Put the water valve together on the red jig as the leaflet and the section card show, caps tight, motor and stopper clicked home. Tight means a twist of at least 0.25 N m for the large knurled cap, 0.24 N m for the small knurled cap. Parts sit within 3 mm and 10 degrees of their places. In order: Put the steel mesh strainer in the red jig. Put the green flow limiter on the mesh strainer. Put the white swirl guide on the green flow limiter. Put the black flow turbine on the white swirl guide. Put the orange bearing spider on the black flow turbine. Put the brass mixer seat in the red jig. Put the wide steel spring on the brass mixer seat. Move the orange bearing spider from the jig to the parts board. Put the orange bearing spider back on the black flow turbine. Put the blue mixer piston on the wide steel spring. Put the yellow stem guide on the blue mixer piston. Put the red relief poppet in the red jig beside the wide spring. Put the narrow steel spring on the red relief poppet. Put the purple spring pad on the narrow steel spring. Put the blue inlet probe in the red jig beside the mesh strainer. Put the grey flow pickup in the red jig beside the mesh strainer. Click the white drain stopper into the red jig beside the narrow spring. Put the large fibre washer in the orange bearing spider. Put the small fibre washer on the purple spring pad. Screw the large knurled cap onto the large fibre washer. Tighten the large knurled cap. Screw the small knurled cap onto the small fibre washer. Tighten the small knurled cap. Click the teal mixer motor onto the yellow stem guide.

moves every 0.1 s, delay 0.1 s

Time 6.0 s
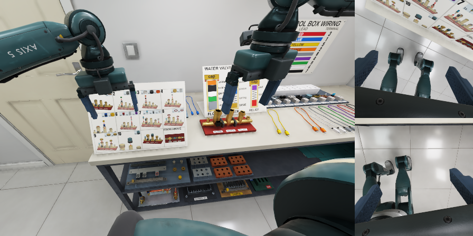C538 R543548318501600499594500533110e608499281 L451562332500600500595500533110e402524278 E481538

hold
R500497500 L500497500
R500490500e500491500 L500490500e500491500
R500482500e500482500 L500482500e500482500
R500476500e500477500 L500476500e500477500
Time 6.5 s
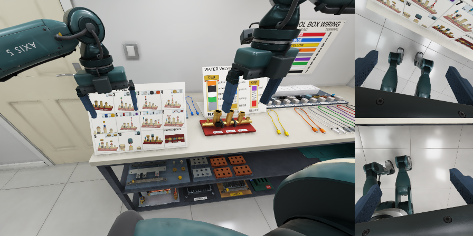C538 R543547318501600499594500533110e608500281 L451561332500600500595500533110e402525278 E481538

R500475500e499477499 L500475500e501477500
R500477500e499478499 L500477500e501478500
R500483500e501481501 L500483500e499481500
R500491500e501487502 L500491500e498487500
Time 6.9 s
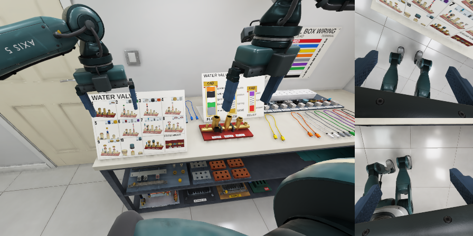C538 R543546318501600499594500533110e608499281 L451560332500600500595500532110e402524278 E481538

hold
hold
R500500500
hold
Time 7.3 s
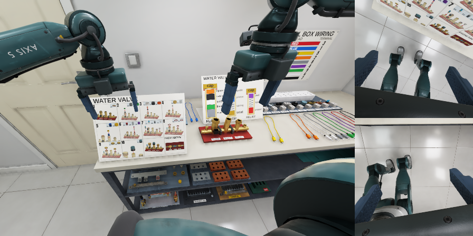C538 R543548318501600499594500533110e608499281 L451562332500600500595500533110e402524278 E481538

hold
B500500498
B501501493
B501502486
B502504479
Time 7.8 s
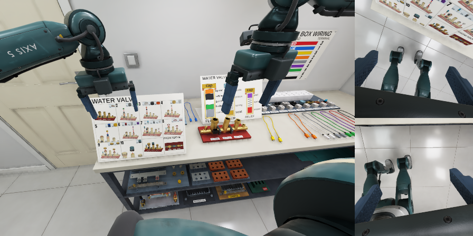C538 R543548318501600499594500533110e608499282 L451561332500600500595500533110e402524277 E481538

B503504473
B504505468
B504506462
B504507456
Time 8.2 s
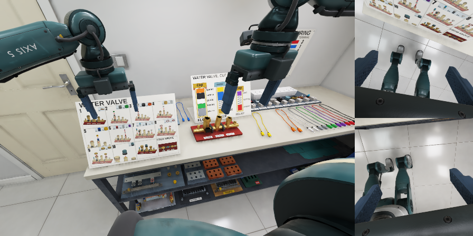C538 R543548318501600499594500533110e608499283 L451561332500600500595500533110e402524276 E481538

B505508450
B506509445
B506509441
B507509436
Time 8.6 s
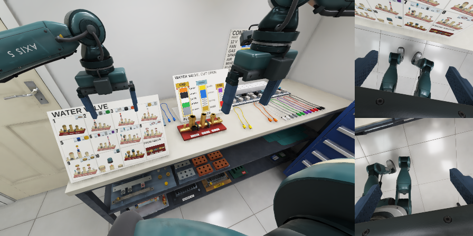C538 R543548318500600499594500533110e608499284 L451561332500600500595500533110e402524275 E481538

B507510432
B508511428
B508512425
B509512421
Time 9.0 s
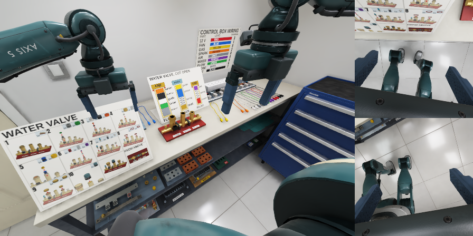C538 R543548318500600499594500533110e608499284 L451561332500600500595500533110e401524275 E481538

B509512419
B509513417
B509513415
B509513413
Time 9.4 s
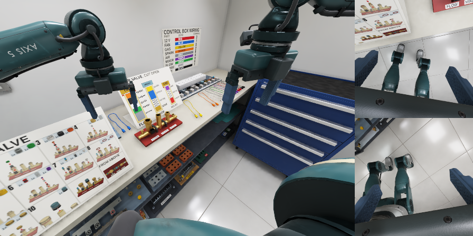C538 R543548318500600499594500533110e607499285 L451561332500600500595500533110e401524274 E481538

B509513413
B510513413
B510513413
B509513414
